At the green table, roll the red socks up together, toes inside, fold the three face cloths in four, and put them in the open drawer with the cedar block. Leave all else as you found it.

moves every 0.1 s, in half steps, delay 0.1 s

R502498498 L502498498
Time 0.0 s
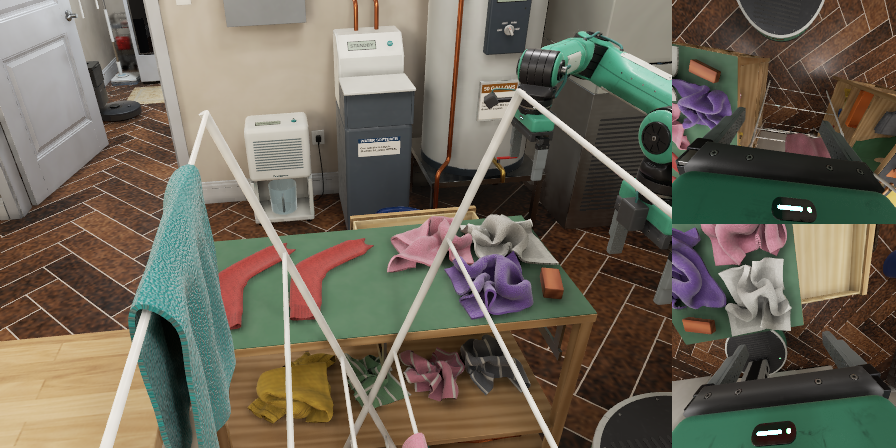C531 R597631521500600500490500599110e653591594 L601621407500600499510499401110e636580322

B500498501
B499494504
B497487508
B496480513
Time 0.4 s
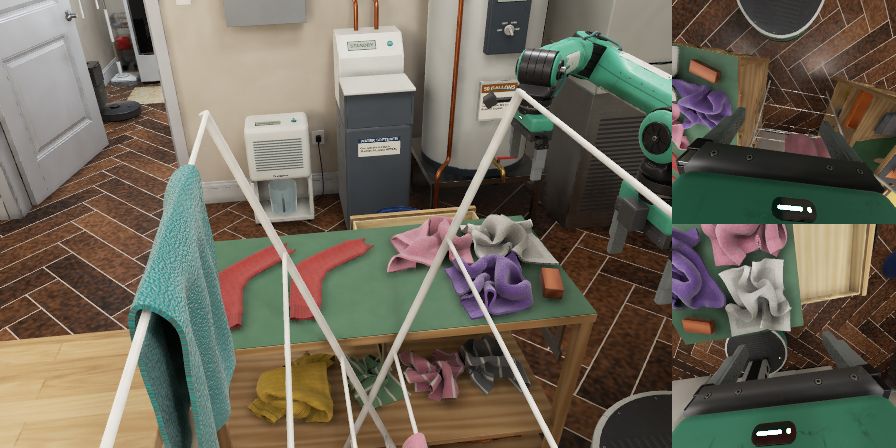C531 R596631521501600500488500599110e651591596 L602621407500600500512500401110e637580324

B495474517
B494467520
B493462524
B493456528
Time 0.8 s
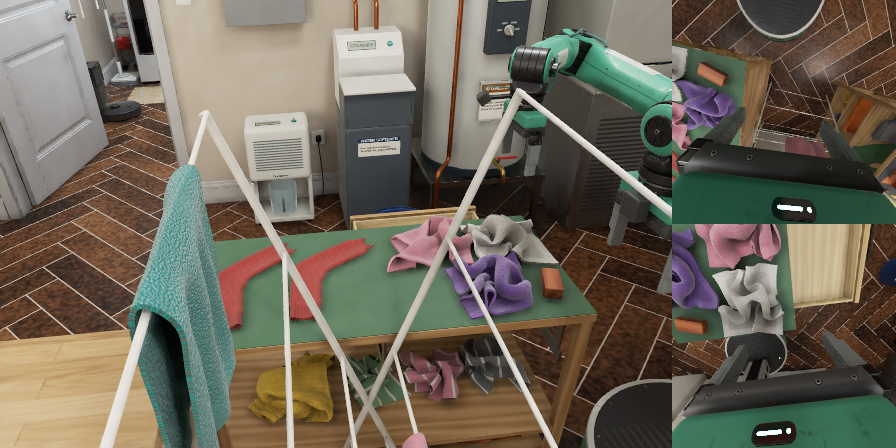C531 R593631528501600500482500598110e643591605 L605621414500600500518500402110e646580333

B492452530
B491447533
B490443536
B490438539
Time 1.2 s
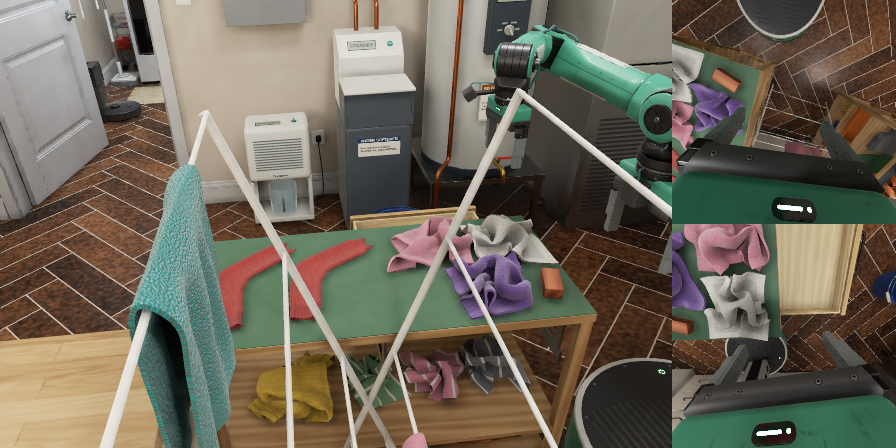C531 R586631538501600500472500596110e629591620 L610621426500600500528500404110e659580349

B489435541
B489432543
B489431543
B489429545
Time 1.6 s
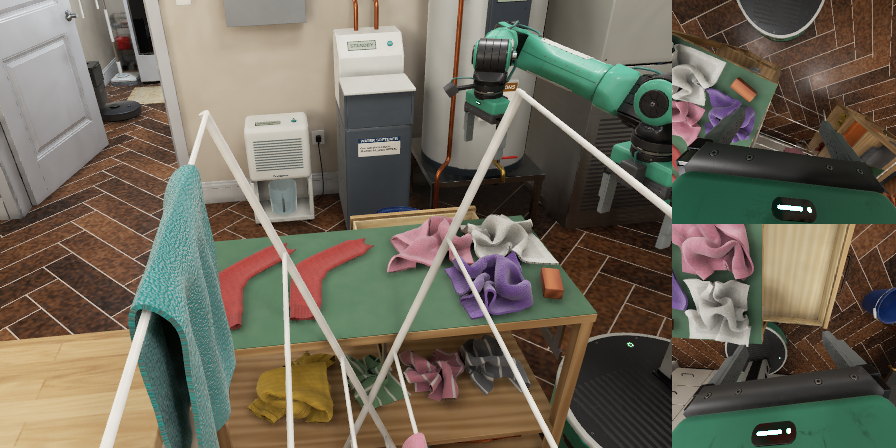C531 R577631549501600500461500592110e608591636 L615620442500600499540499408110e673580371

B489428546
B489429545
B488428545
B488430544
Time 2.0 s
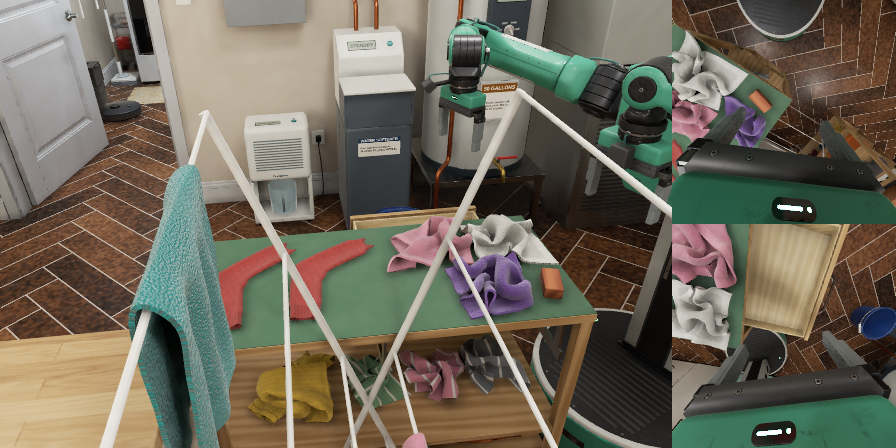C531 R565631560501600500448500585110e584591650 L617621459500600500552499415110e685580397

B489432543
B490435541
B490438539
B490440538
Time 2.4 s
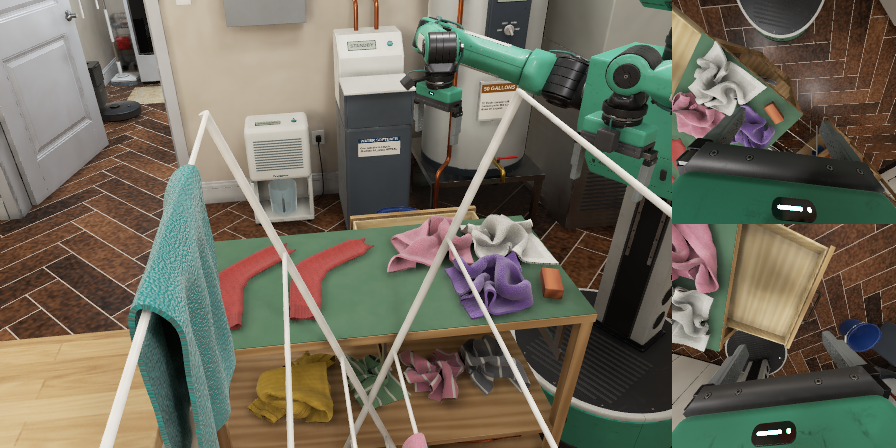C531 R552631569501600500438500578110e560591661 L617621475500600500562499422110e692580422

B491444536
B491448533
B492454529
B493459526
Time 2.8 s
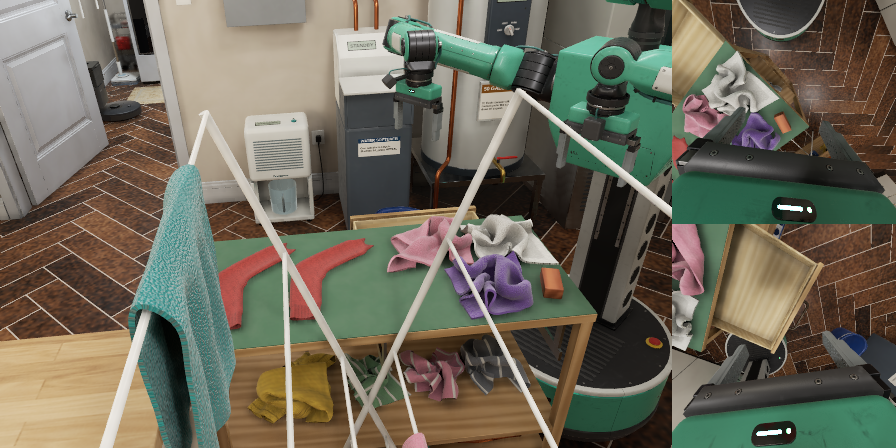C531 R542631575501600500430501571110e540591667 L616620488500600499570499429110e696580443

B494465522
B494470519
B495476515
B497483511
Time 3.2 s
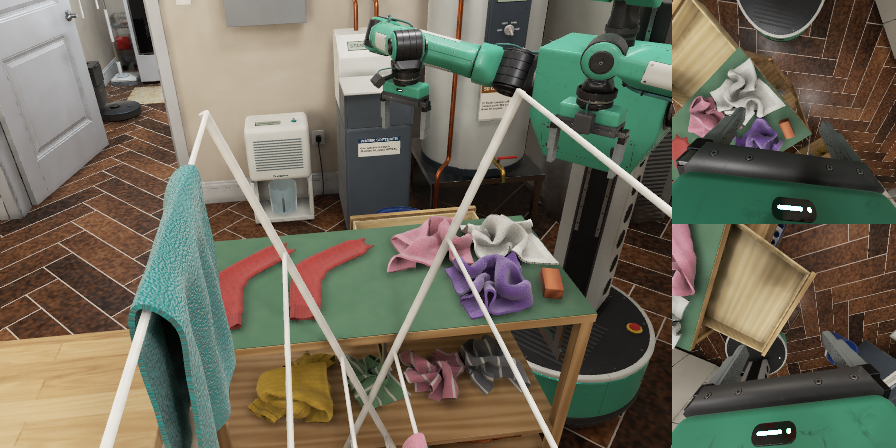C531 R536631578501600500426501567110e529591669 L615620496501600500574499433110e697580455

B498489507
hold
hold
hold
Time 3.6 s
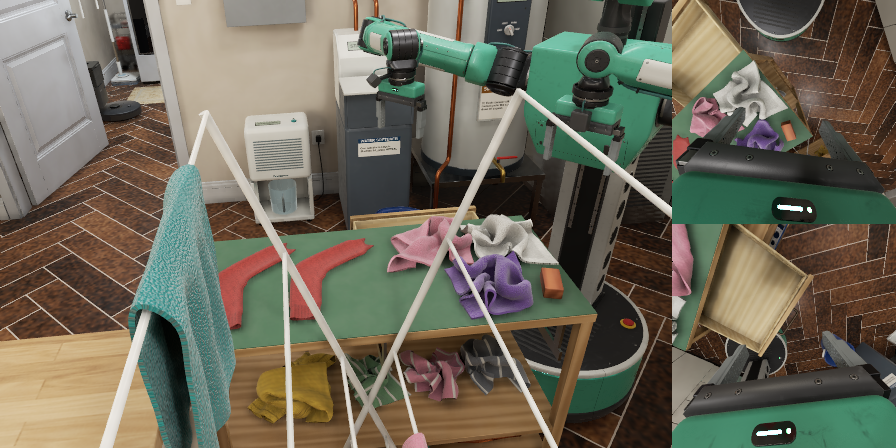C531 R534631578501600500425500566110e526591670 L614621497500600500575499434110e697580457

B500498501
B501494503
B502489507
B504484510
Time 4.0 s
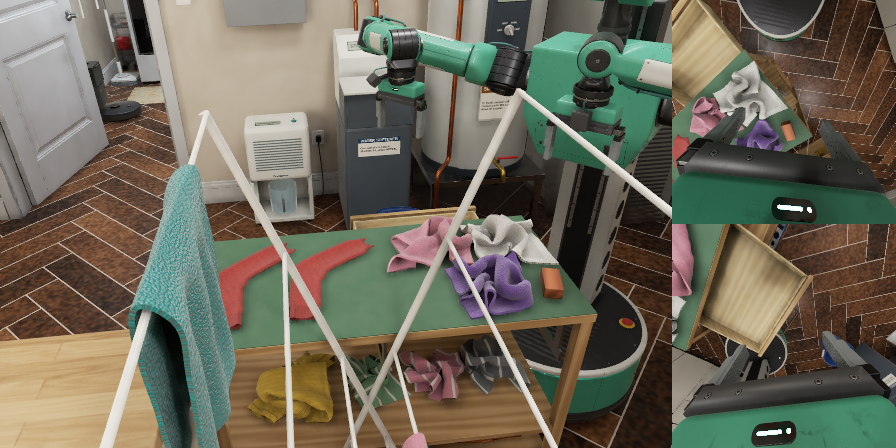C531 R533630578501600500424500566110e524591669 L614620498500600500576500435110e697580459

B505478513
B507472516
B508467520
B509463522
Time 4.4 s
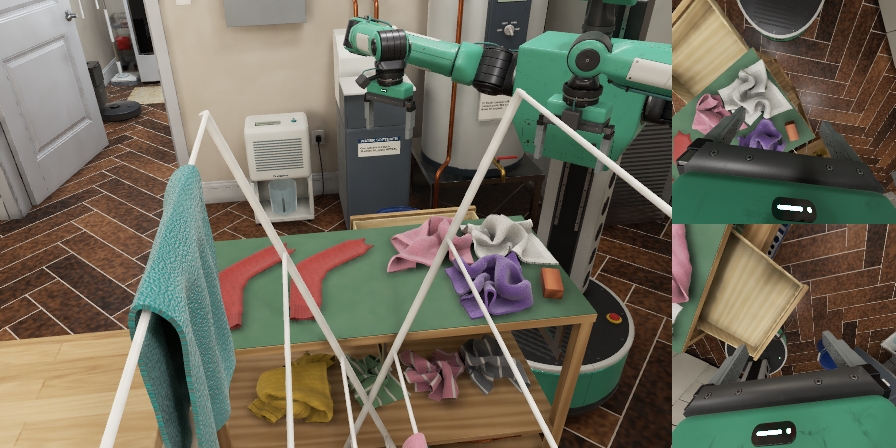C531 R524631576501600500421500562110e510591667 L608621500500600500579499438110e693580466

B510458525
B512453529
B513450531
B514445533
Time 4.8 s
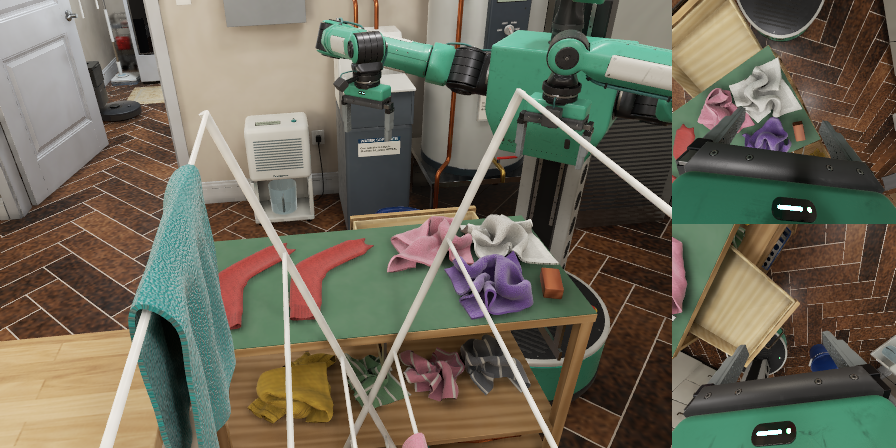C531 R509630573500600500416500555110e487591662 L599620504500600500584500445110e687580477

B514442535
B515439537
B516436538
B517434540
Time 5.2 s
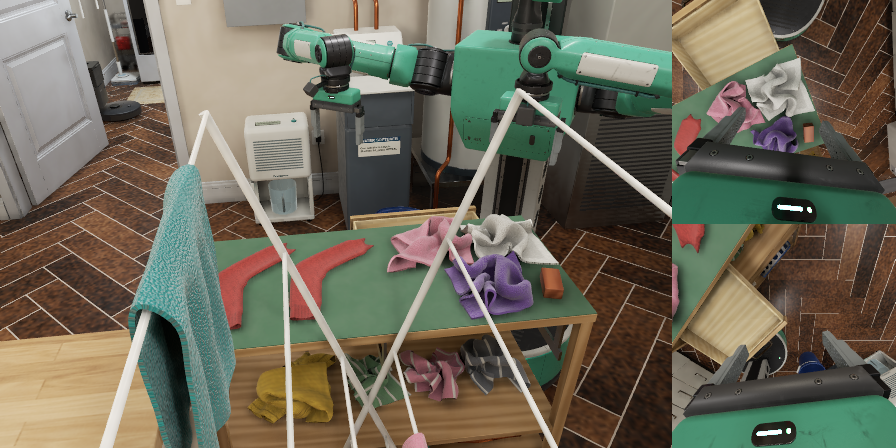C531 R489631567501600500411500545110e458591654 L587620509500600500589499455110e677580491

B518432542
B518431542
B519429543
B518430542
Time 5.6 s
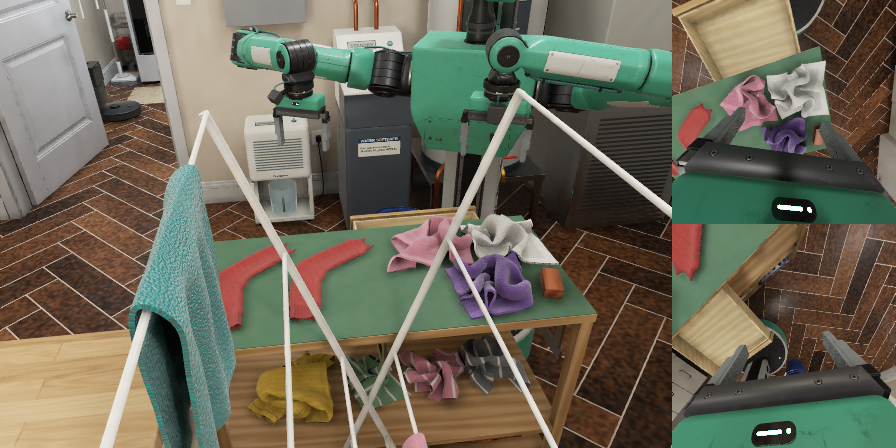C531 R467631557501600500406500533110e425591638 L572620511501600500594499467110e663580506

B518430542
B519429543
B519430543
B518431542
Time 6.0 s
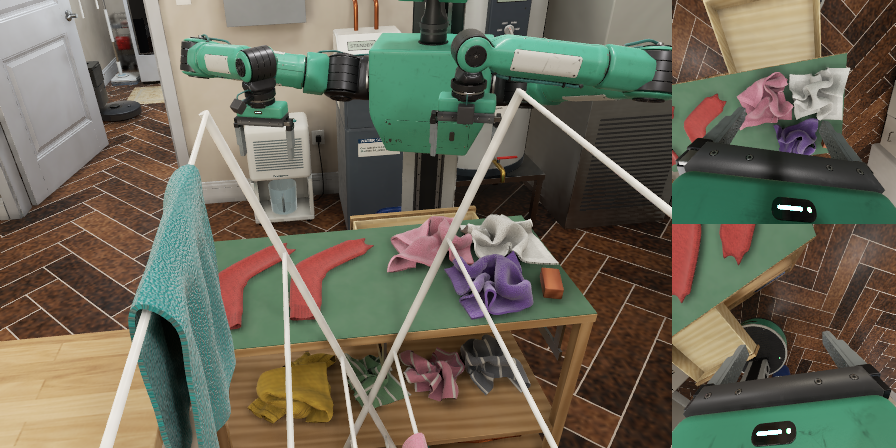C531 R446631544501600500402501521110e395591620 L556620513501600500598499479110e648580519

B517432541
B516435539
B516437538
B516440536
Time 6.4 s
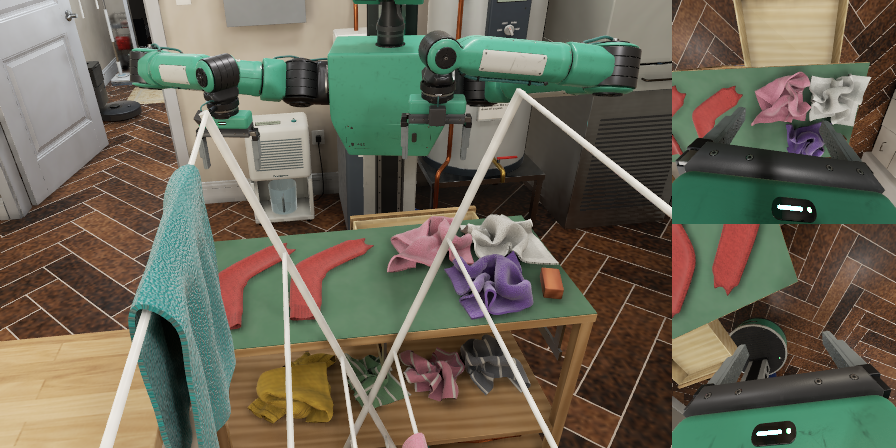C531 R429631530501600500400501509110e368591598 L542620512501600500600499491110e632580529

B515443534
B513447532
B512452530
B511456527
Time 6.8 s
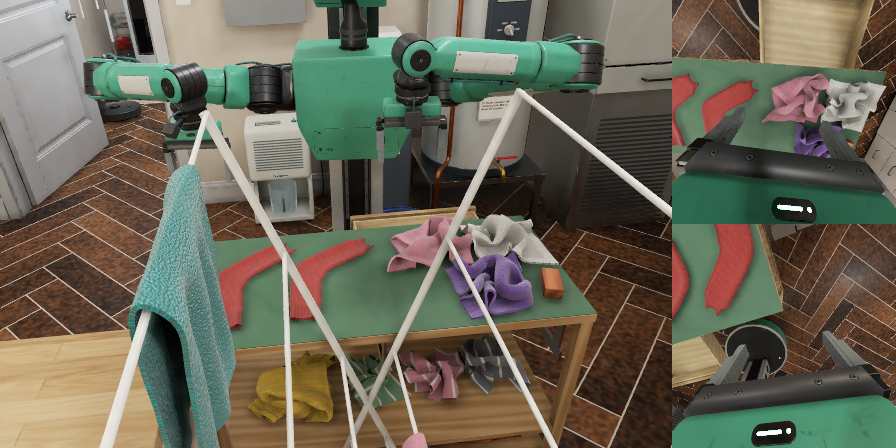C531 R416631516501600501400501499110e349591579 L530621510501600500600499501110e618580536

B510459525
B508465521
B507469518
B506475515
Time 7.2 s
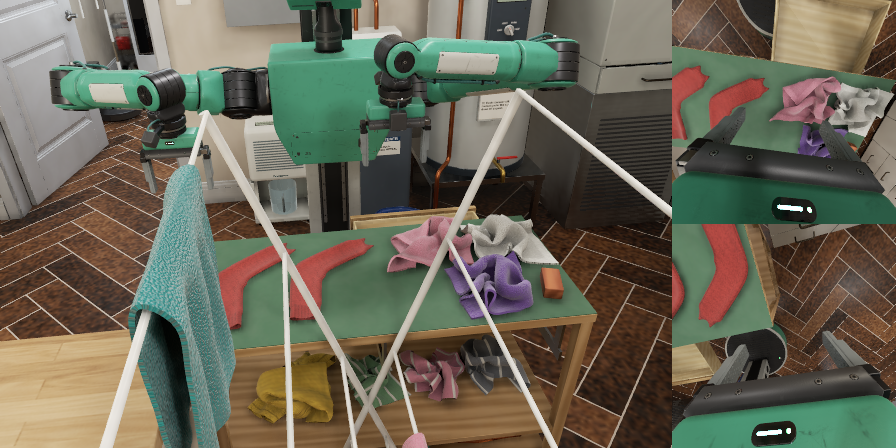C531 R408631507501600501400501492110e337591565 L522621508501600500600499508110e608580540

B505480512
B503486509
B502492505
hold
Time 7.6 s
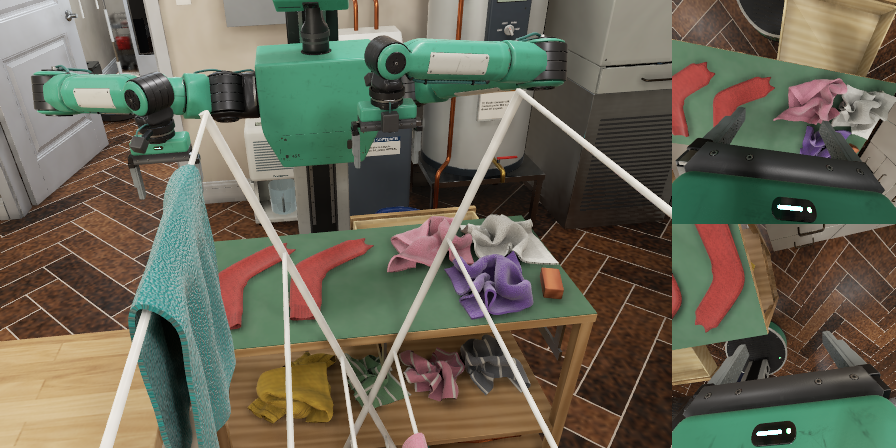C531 R405631502501600501401501489110e332591558 L519621507501600500599499511110e604580542

hold
R505498497 L498500502500502500500
R518506473 L468510496500512500500
R533514448500500500495 L437520489500524500495
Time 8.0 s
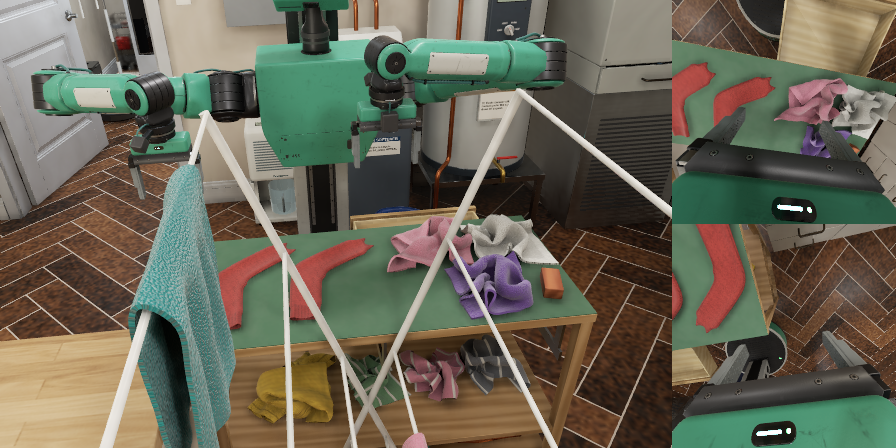C531 R407631500500600500401500489110e334590556 L517621506501600500600499507110e602580539

R540520435 L426526485500530500500
R542518435 L425526487500530502496
R543514437498502502500e547484442 L426524491500530502500e435510460
R545514438498502502495e551484443 L424524491498530502500e434506464
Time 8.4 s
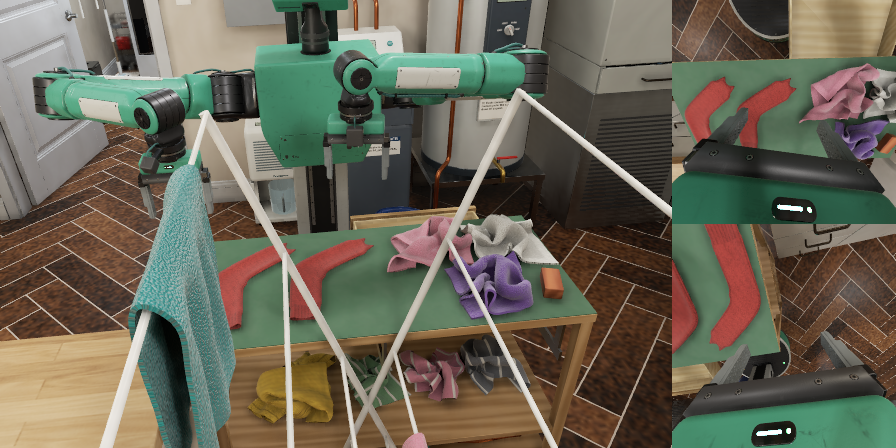C531 R416635485500600501401500490105e343587543 L500627503501600501599500484102e588583530

R544516436e550490445 L425524489498530502500
R542516435e552496445 L427524487500530500495
R542516435e554502446 L425526487500530500500
R542516435498502500495e555500450 L425526489500530502500
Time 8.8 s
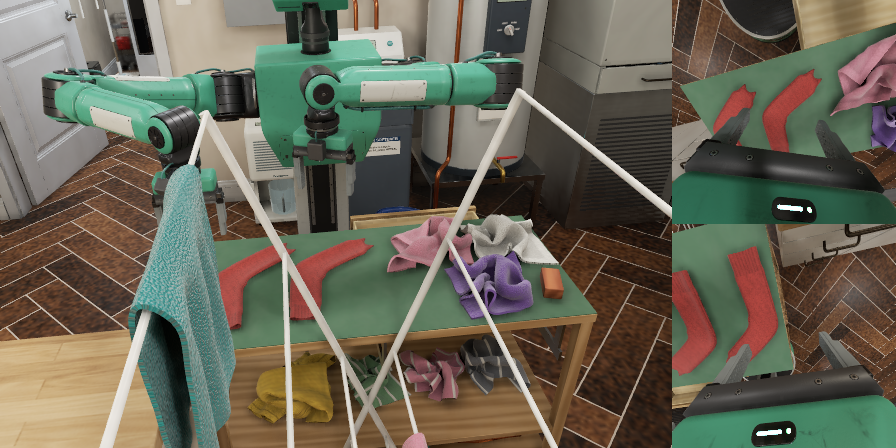C531 R425639471500600501400500490100e354586531 L483633500501600500593499462097e573585523

R544516436 L425524489500530502500
R541514441 L431522490500526502500
R526510464 L456514495500516502500
R510500490 L488502500498506502497
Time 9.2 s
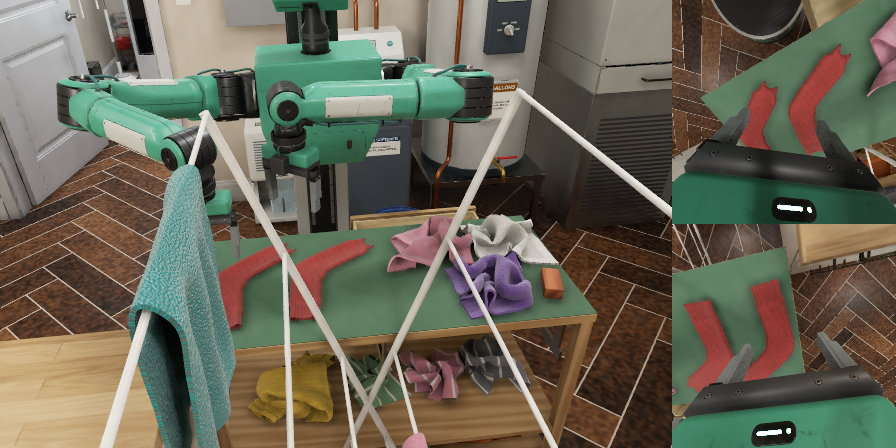C531 R433643459500600501400500491095e365586523 L469638497500600501584500446097e559588519

hold
hold
hold
hold
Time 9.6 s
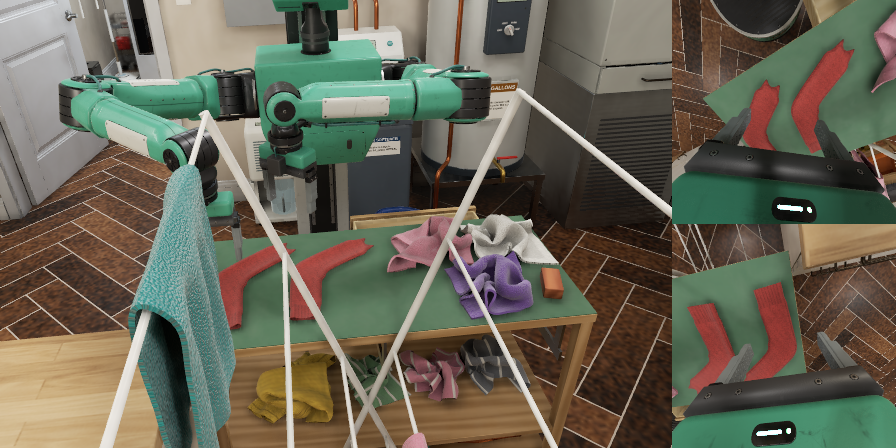C531 R433643459500600500400500491095e365586523 L469638497500600500584500445094e560588519

hold
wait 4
R501496504 L504496503
hold
hold
